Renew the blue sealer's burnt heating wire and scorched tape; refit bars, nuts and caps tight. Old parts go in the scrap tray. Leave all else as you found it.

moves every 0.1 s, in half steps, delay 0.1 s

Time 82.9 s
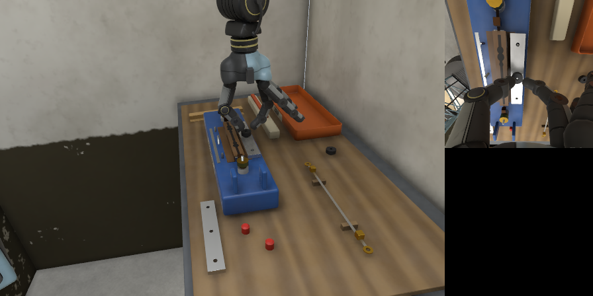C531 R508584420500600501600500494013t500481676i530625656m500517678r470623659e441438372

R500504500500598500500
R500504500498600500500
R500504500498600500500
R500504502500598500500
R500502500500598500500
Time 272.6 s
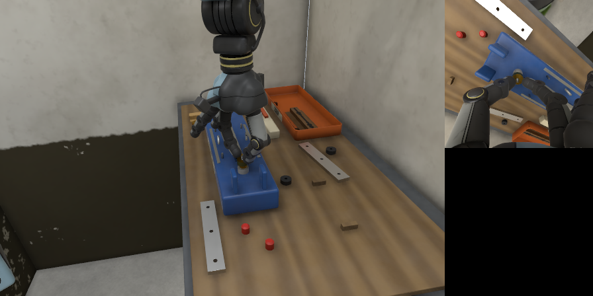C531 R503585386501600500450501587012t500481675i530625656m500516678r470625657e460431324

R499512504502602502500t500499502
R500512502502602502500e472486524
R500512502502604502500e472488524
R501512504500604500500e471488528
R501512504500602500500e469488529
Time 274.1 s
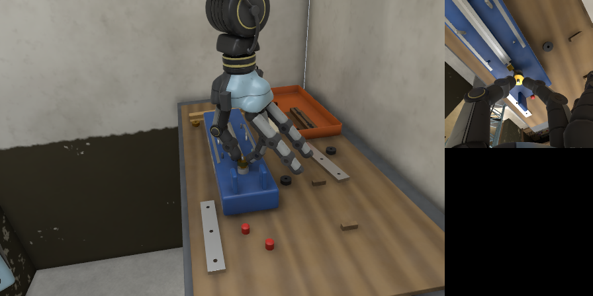C531 R503585385499600500577500436012t500482676i530625656m500517678r470625657e442428350

R500512500500604498500
R502512500500604500500
R500512502498602500500t500497502
R500510502498602500500
R502510502498604500500
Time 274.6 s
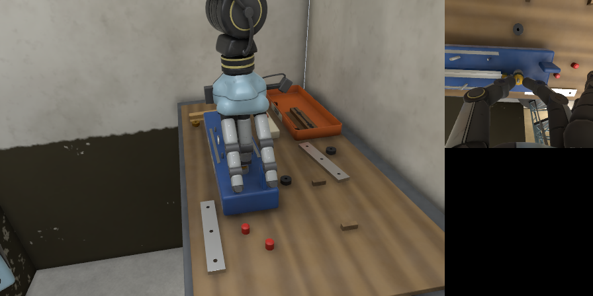C531 R503585385499600500495500400012t500482676i530625656m500517678r470625657e436428358

R502512502500604500500t500496501m500499500
R502512502498604500500t500496501
R500510502498602500500m500499501e471502528
R502508502498590500500
R502500500500554500500
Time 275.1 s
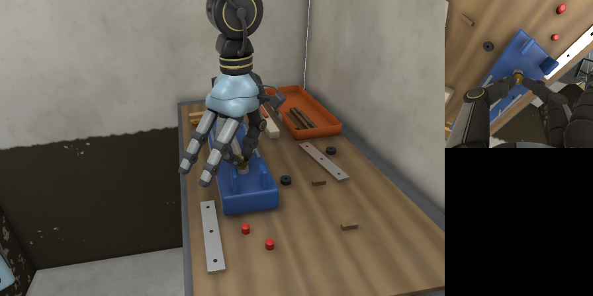C531 R502585386500600501419500442012t500481676i530625656m500516678r470625657e430430367

R502494500t500497502
R504494501
Rt500501500
R501502504t500503499m500501500
hold
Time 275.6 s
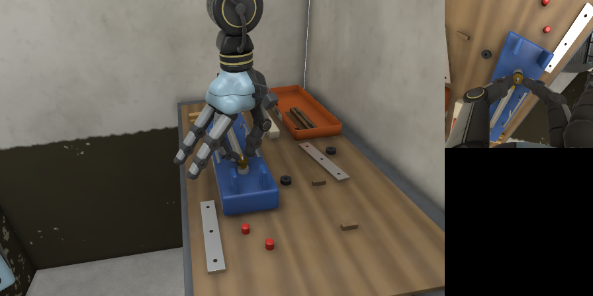C531 R502583385500600501414500448014t500479677i530625656m500516678r470625657e429430367

R502502502500490500500
R502504500498452500500
R502504500498416500500
R504502501500402500500
R504502501500402500500
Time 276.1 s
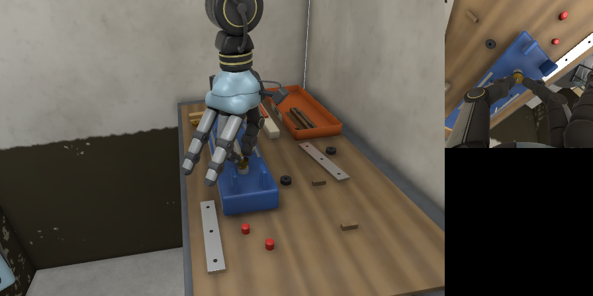C531 R502583385500600500450500413013t500481676i530625656m500517678r470625657e432428362

R504504501500402500500
R504504503500400502500
R504502503500400502500
R504502503500400500500
R504504503500402500500
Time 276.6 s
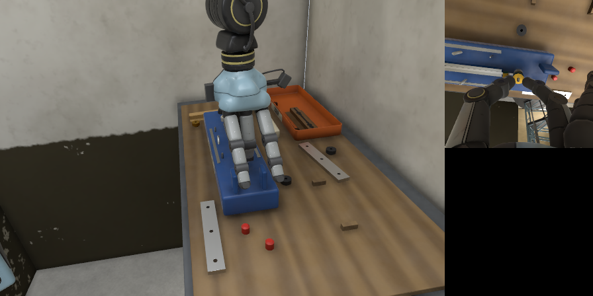C531 R503583385500600500540500408013t500481676i530625656m500517678r470625657e438427354

R502504502500402500500
R504504503500402500500
R502504502500400500500
R502504502500400500500e515492456
R501504504500402500500
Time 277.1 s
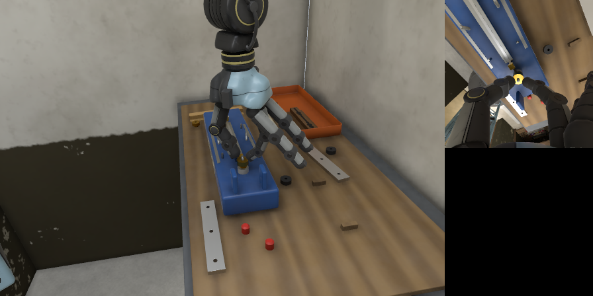C531 R503583386500600500597500476013t500481676i530625656m500517678r470625657e443427346

R501502504500402500500
R501504504500400502500
R502508502500420502500
R502516500500458500500
R500518502500508500500
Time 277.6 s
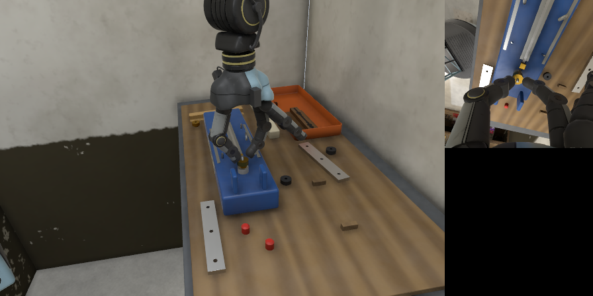C531 R504584386500600500588500548013t500481676i530625656m500517678r470625657e449428340

R502514502500558500500
R502510500500590500500
R502510500500602500500
R502510500500602500500m500499499
R502510500500602500500
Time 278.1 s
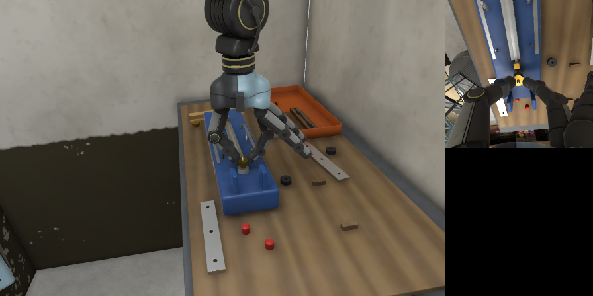C531 R503585386500600500598500478012t500482676i530625656m500517678r470625657e444428347

R500510500500602500500e472494520
R500510500500604500500m500498500e472496520
R500510500498604500500e470496523
R500510500498602500500
R500510500498602500500t500499501
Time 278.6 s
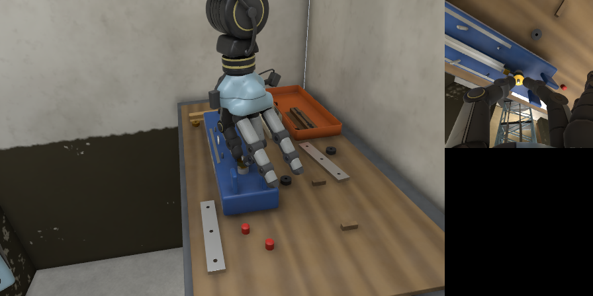C531 R503585385499600500541500409012t500482675i530625656m500518678r470625657e439428354

R500510500500602500500m500497499
R500510502498602500500t500499501
R500510502498602500500
R500510502498604500500t500499501
R500510502498604500500
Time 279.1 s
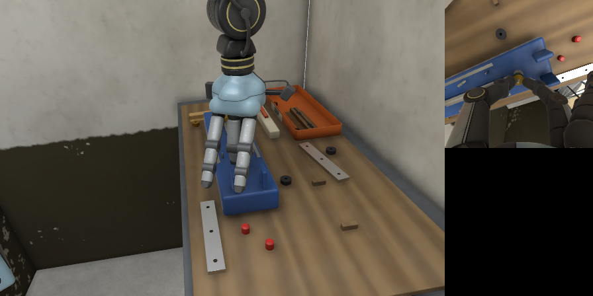C531 R503585385500600501452500412012t500481676i530625656m500517678r470625657e433430364

R500510502498602500500
R500504502500576500500
R500494502500538500500
R502492500
Rm500500501
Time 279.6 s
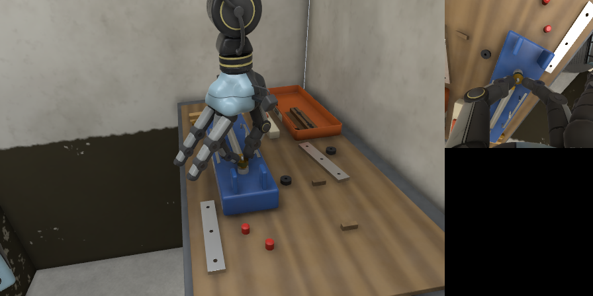C531 R502584385500600501414500449011t500480677i530625656m500515678r470625657e428431369

Rt500501499m500501500
Rm500501500
Rm500501500
R502502502500474500500
R502504500500434500500e513482460
R504504499498408500500
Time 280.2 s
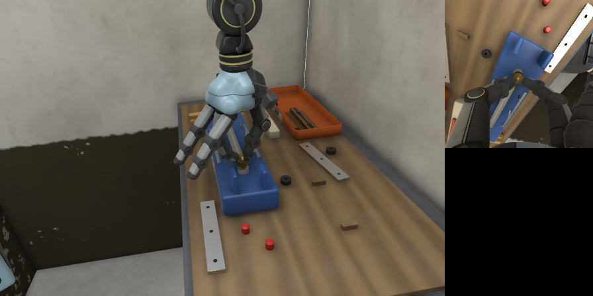C531 R502583386500600501422500438011t500481676i530625656m500516678r470625657e430430367

R504502499498400500500
R504502503500398500500
R504502503500398502500
R504504501500400502500
R504504503500400500500
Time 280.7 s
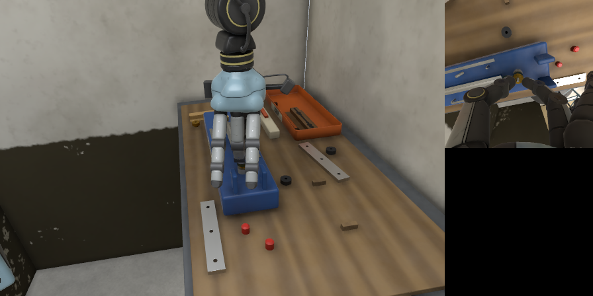C531 R503583385500600500503500400011t500481676i530625656m500516678r470625657e436428358

R502502502500400500500
R504502503500400500500
R503504505500400500500
R501504504500400500500
R502504502500400502500
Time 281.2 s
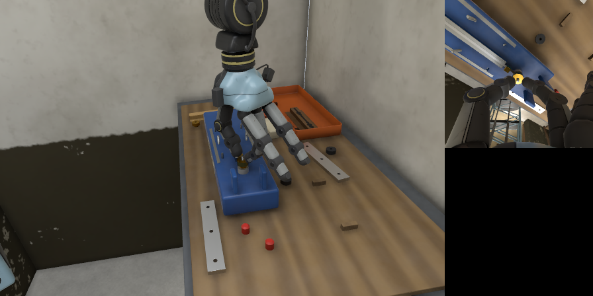C531 R503583385500600500582499443011t500481676i530625656m500516678r470625657e441427350

R502504502500400502500e516492454
R503504505500400500500
R501502504500400500500
R499502504500400500500
R500504502500400500500
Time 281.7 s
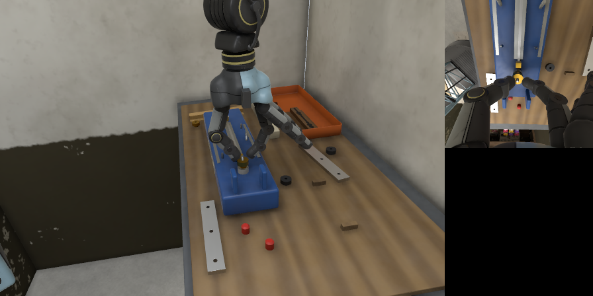C531 R503583386501600500595500532011t500481676i530625656m500516678r470625657e447427341

R500504502500400502500
R499504504500400502500
R501504504500400500500
R500502502500400500500
R498502502500400500500
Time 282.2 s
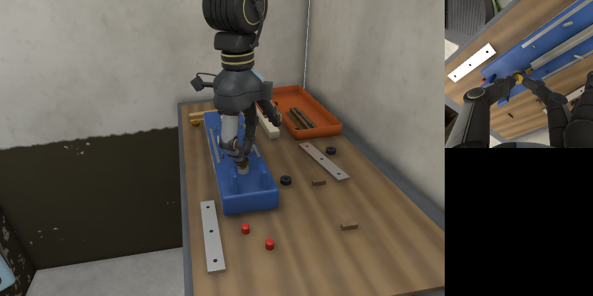C531 R503583386501600500530500595011t500481676i530625656m500516678r470625657e452428333

R500504502500400500500
R500504502500400500500e518502452
R500504502500400500500
R500504500500400500500
R500504500500400500500
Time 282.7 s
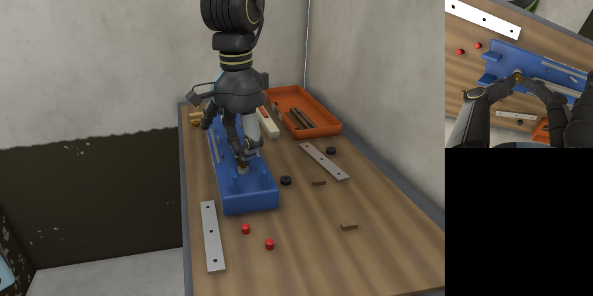C531 R503583386501600500441500581011t500481676i530625656m500516678r470625657e459431323

R500504500500400500500
R500504500500400500500
R500504500500400500500
R502504500500400500500
R502504500500400500500
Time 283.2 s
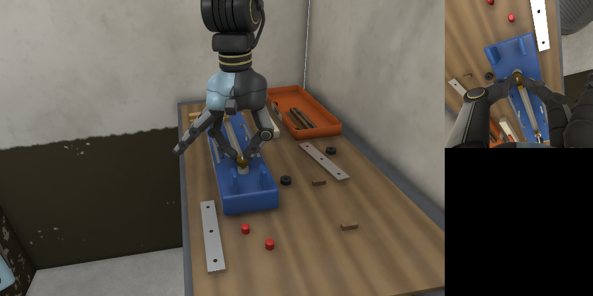C531 R502583386500600501400500501011t500481676i530625656m500516678r470625657e467435312

R502504500500406500500
R502512500500442500500
R502520502500486500500
R499518504500540500500
R499510504498580500500
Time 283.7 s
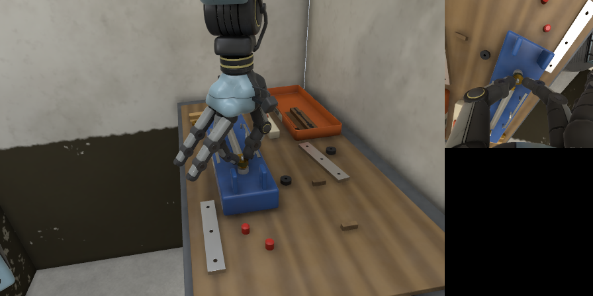C531 R503585385500600501412500453011t500482675i530625656m500517678r470625657e471439308

R499510504498600502500e462472536
R499510504500604502500t500499501e462474532
R500510502500604502500
R500510502500604502500
R500510502500604502500t500499502m500499500
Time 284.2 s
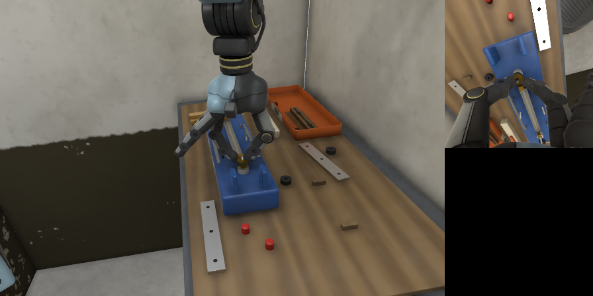C531 R503585386501600500408500539012t500481675i530625656m500517678r470625657e463433319

R502510502500604502500
R502510502500604502500
R500512502500604502500
R500512502500604500500
R502512502502602500500
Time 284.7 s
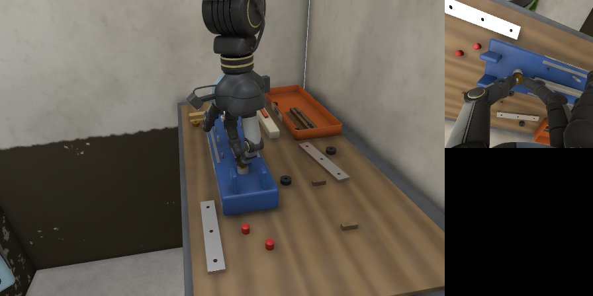C531 R503585386500600500478500597012t500482676i530625656m500517678r470625657e455430330

R502512502502602500500t500498501
R502512502502604502500
R502512502500604502500
R502512502500604500500
R502510502500604498500
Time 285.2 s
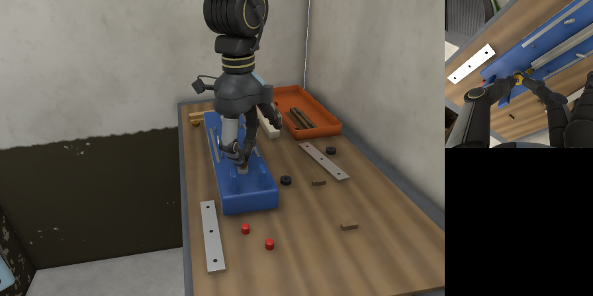C531 R503585386500600499565501576012t500482676i530625656m500517678r470625657e449428340

R502510500502604498500m500499499e472490520
R502512500502602500500t500497501e475492518
R502512500500602500500e474494522
R502510502500604500500m500499500
R502510502500604498500
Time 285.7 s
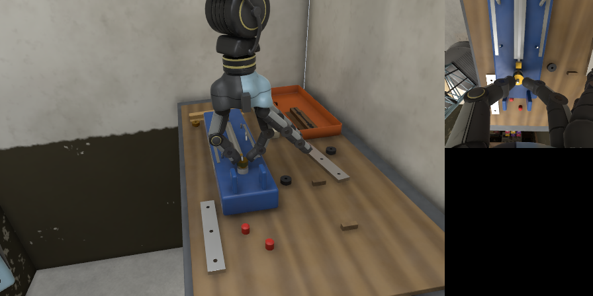C531 R503585386499600500600501494011t500482676i530625656m500517678r470625657e444428347

R502510500500604498500
R500510500500604498500
R500510500500604500500
R500510502500604500500
R502510502498602500500
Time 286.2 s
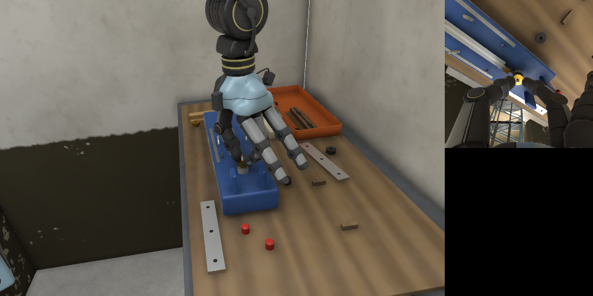C531 R503585385499600501554501416011t500481676i530625656m500516678r470625657e438428356

R502510502498602500500
R502510502498604500500
R500510502498604500500t500497502
R500510502498604500500e469502525
R502510502498604500500e471502526
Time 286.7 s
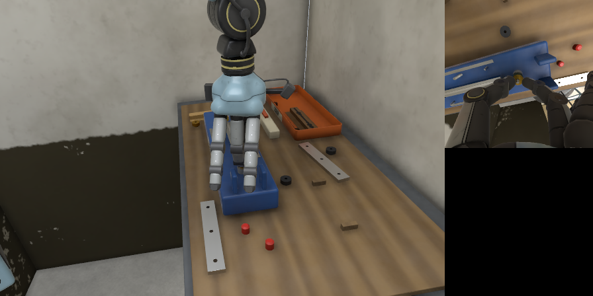C531 R502585385499600500464500407012t500481676i530625656m500516678r470625657e432430365

R502510502500604500500m500500501e468504531
R502506502500584500500e469502525
R502498502498546500500
R502494500
R504496501m500500499
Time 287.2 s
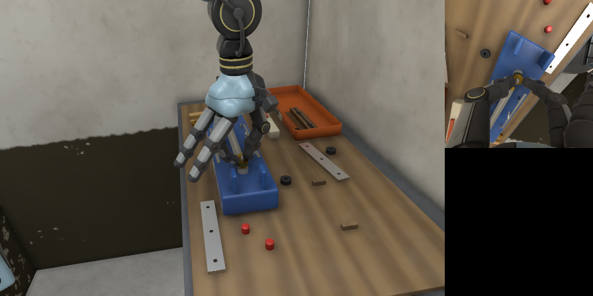C531 R502584385500600500414500449013t500480677i530625656m500517679r470625657e427431371

Rt500501499
R502502502t500502499
hold
R502502502500482500500t500501499
R504504503500442500500
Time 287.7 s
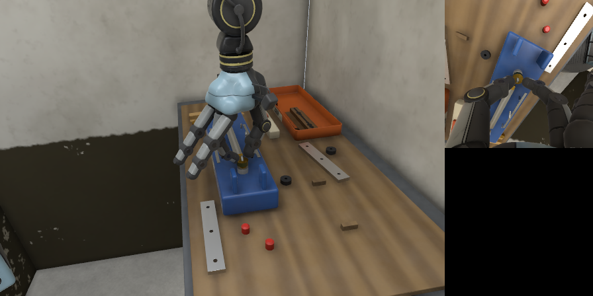C531 R502584385500600500415500448013t500480677i530625656m500516678r470625657e427431370

R504504501500412500500
R504502501500400500500
R502502500500398500500
R504502503500400500500
R504504501500400500500
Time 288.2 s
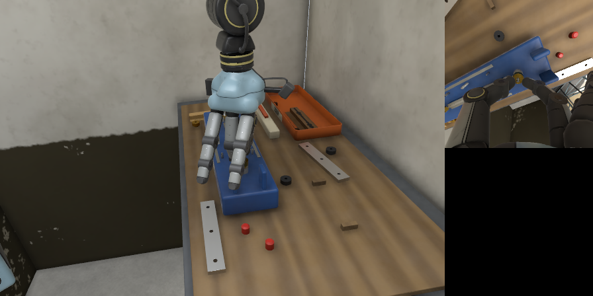C531 R503584385500600500481500402012t500481676i530625656m500516678r470625657e433429361

R504504503500400500500
R502504502500400500500
R502502502500400500500
R504502503500400500500
R504504503500400500500
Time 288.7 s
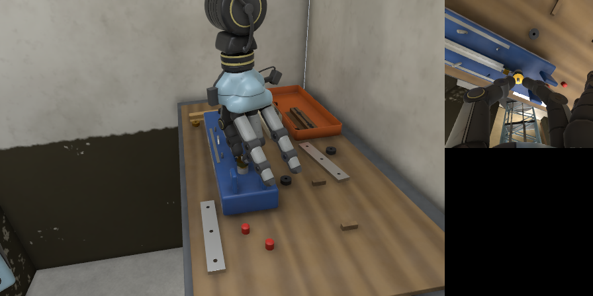C531 R503584385500600500567500426012t500481676i530625656m500516678r470625657e439427353

R501504504498400500500e517490456
R501504504498400500500
R501502504500400502500
R501504504500400502500
R502504502500400500500
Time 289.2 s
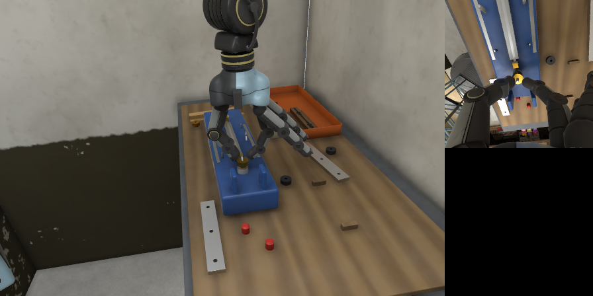C531 R503583386500600499599500510012t500481676i530625656m500516678r470625657e445427344

R500504502500400500500
R499504504500400502500
R499504504500400502500
R499504504500400500500
R500502502500400500500
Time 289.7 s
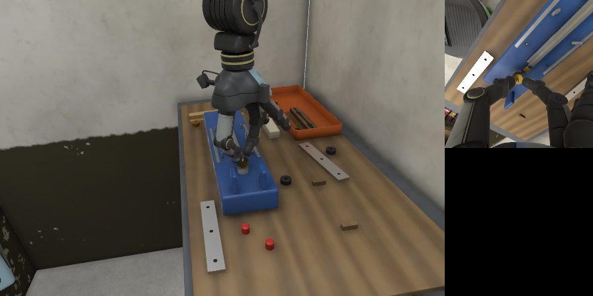C531 R503584386500600500551500586012t500481676i530625656m500516678r470625657e450428336

R500502502500400500500
R500504502500400500500
R498504502500400500500
R500504500500400500500
R500504500500400502500
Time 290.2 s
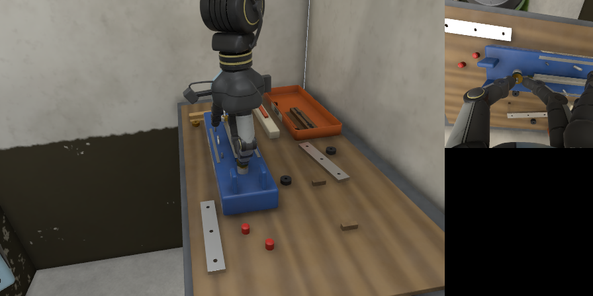C531 R502584386501600500461500592012t500481676i530625656m500516678r470625657e456429327

R500504500500400500500
R500502502500400500500
R500502500500400500500
R502504500500400500500
R502504500500400500500
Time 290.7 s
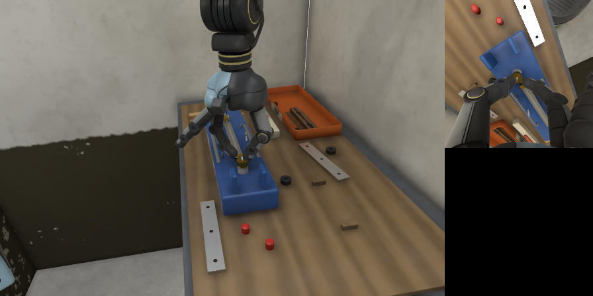C531 R502583386500600500403500523012t500481676i530625656m500516678r470625657e463433317

R502506500500412500500e520514453
R502514500500450500500
R500520502500498500500
R499516506500550500500
R499510504500586502500
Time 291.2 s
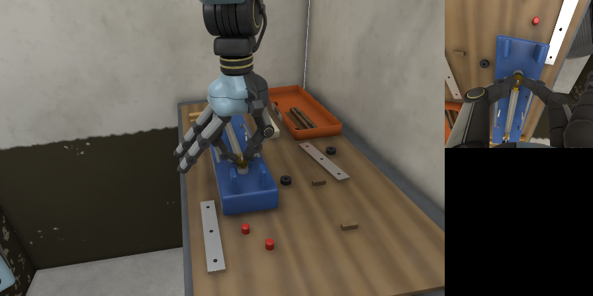C531 R502585386500600501402500481012t500481675i530625656m500517678r470625657e467436314

R499510504500600502500
R500510502500604502500
R500510502500604502500t500502499i500498502m500495498r500498501
R500510502500604502500t500504499i500493506m500492497r500495504
R502510502500604502500i500493506m500494498r500493506
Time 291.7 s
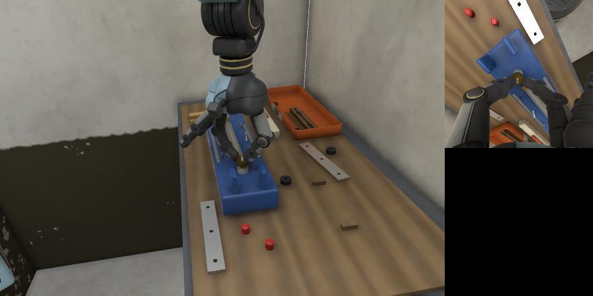C531 R503585386501600501424500565010t500481675i530624657m500515677r470623658e459431325

R500508502500604502500i500492506r500493505
R500510502500602502500i500493505r500492506
R502510502500602502500i500494504r500494504
R500510502500604500500t500504499i500495504m500495498r500495504
R500510502500604500500t500505499i500494504m500493498r500494504e470490523
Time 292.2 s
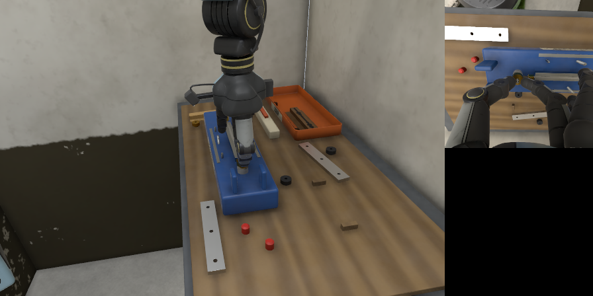C531 R503585386500600500507500600009t500482675i530613666m500514677r470613666e452429335

R502510502500604500500i500493505m500492497r500493504
R502510502502604502500t500506498i500493504m500491497r500493504
R502510502502604500500t500506498i500493504m500490497r500492504
R502510500500602500500i500494503m500492497r500493504
R502510500500602500500t500504499i500493503m500494498r500493504
